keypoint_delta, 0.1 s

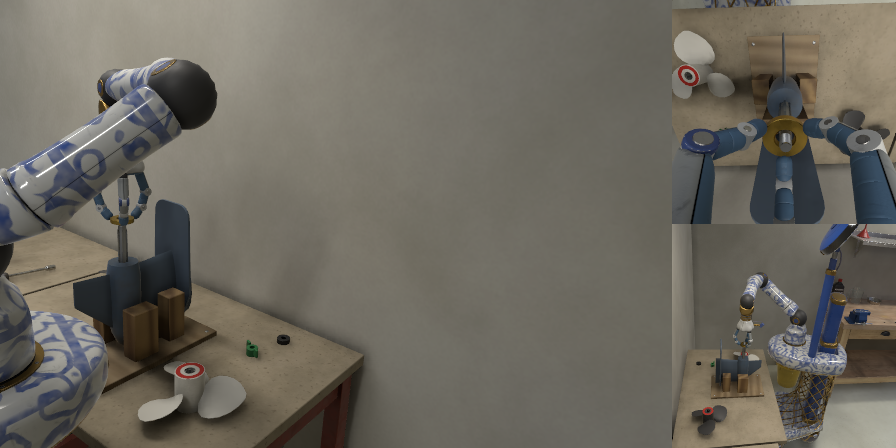R -412 316 986, 0 100 0, -43 0 90, 41, tips 0 -28 146, 25 15 147, -24 14 146. Base. Camera 635, 3 29 96, 100 -9 0

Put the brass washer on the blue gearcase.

R499519499494501514507500488t500508497i489493496m508496497 B500500500
